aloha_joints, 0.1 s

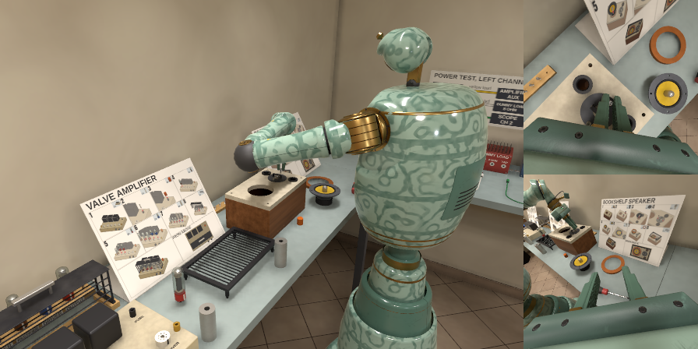R joints -4 50 32 107 -99 97 -87, 409 -382 266, 46 77 -43, 86 -51 2, 40. L joints 73 44 -74 114 93 -93 -124, 480 137 179, 27 -23 -94, -64 -77 0, 8. Torso joints 358. Base. Camera -531 1053 735, 71 -58 -40, -63 -78 0
[1.275, 0.763, -1.291, 1.991, 1.628, -1.629, -2.170, 0.07, -0.075, 0.877, 0.561, 1.874, -1.728, 1.694, -1.513, 0.37, 0.358, 0.000, 0.000, 0.000]

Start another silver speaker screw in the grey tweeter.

[1.268, 0.766, -1.291, 1.993, 1.621, -1.624, -2.172, 0.05, -0.075, 0.876, 0.562, 1.874, -1.728, 1.694, -1.512, 0.37, 0.358, 0.000, 0.000, 0.000]
